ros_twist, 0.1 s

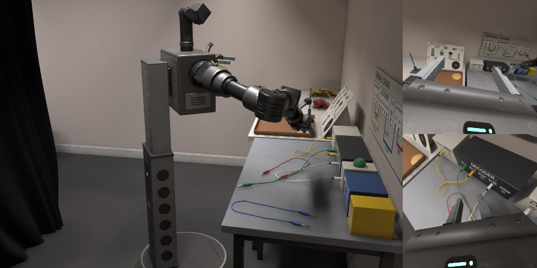R 513 -355 1023, 69 25 -68, 34 -94 0, 34. L 420 355 1272, 81 -59 -7, -59 -81 -7, 110. Base. Camera -467 -1816 1551, 29 91 -30, 95 -31 -2

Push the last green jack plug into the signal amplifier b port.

right_twist: {linear: {x: -0.006, y: -0.003, z: 0.000}, angular: {x: 0.00, y: 0.00, z: 0.00}}
right_gripper: {position: 0.034}
left_twist: {linear: {x: 0.004, y: -0.002, z: -0.002}, angular: {x: 0.00, y: 0.00, z: 0.00}}
left_gripper: {position: 0.110}
cmd_vel: {linear: {x: 0.000, y: 0.000}, angular: {z: -0.38}}
